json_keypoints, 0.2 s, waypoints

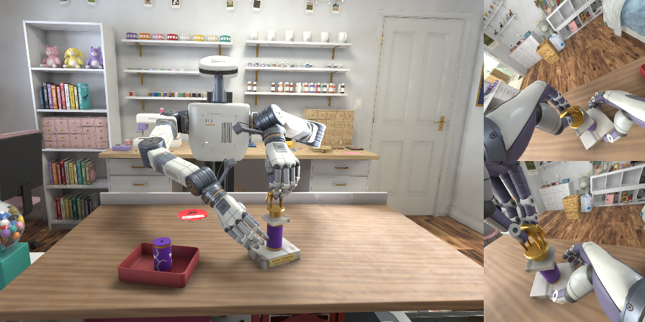R 740 122 80, -7 74 -66, 99 11 1, 74, tips 15 2 125, 21 91 126, 4 91 125, -13 92 122, -28 93 108. L 744 164 192, 6 0 -100, -98 -20 -6, 12, tips 16 -30 124, 21 -58 127, 4 -56 126, -12 -49 121, -28 -51 110. Base. Camera 1500 23 439, -98 6 -21, 6 100 2
{"right": {"points": [748.5, 32.5, 160.1, 692.7, 116.8, 80.1, 786.3, 126.7, 80.7], "thumb": [15.2, 2.1, 124.6], "index": [20.9, 90.9, 125.9], "middle": [3.5, 91.4, 125.4], "ring": [-13.0, 91.9, 121.6], "little": [-27.5, 93.5, 107.6]}, "left": {"points": [737.1, 164.1, 312.1, 728.6, 161.0, 191.3, 760.0, 167.5, 193.2], "thumb": [15.6, -29.8, 124.4], "index": [20.6, -57.5, 126.5], "middle": [4.3, -56.3, 126.2], "ring": [-12.4, -48.9, 121.5], "little": [-28.0, -50.6, 109.6]}, "base": [0.0, 0.0, 0.000]}

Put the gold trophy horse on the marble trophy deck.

{"right": {"points": [748.5, 32.5, 160.1, 692.9, 116.9, 80.2, 786.1, 126.8, 80.7], "thumb": [15.3, 2.0, 124.6], "index": [20.8, 91.2, 125.9], "middle": [3.6, 91.6, 125.4], "ring": [-13.0, 92.1, 121.6], "little": [-27.3, 93.0, 107.2]}, "left": {"points": [737.3, 164.0, 310.9, 725.0, 160.1, 190.0, 763.7, 168.2, 192.3], "thumb": [15.6, -24.8, 124.4], "index": [19.6, -62.5, 126.5], "middle": [4.3, -61.3, 126.2], "ring": [-12.4, -54.9, 121.5], "little": [-28.0, -55.6, 109.6]}, "base": [0.0, 0.2, 0.000]}
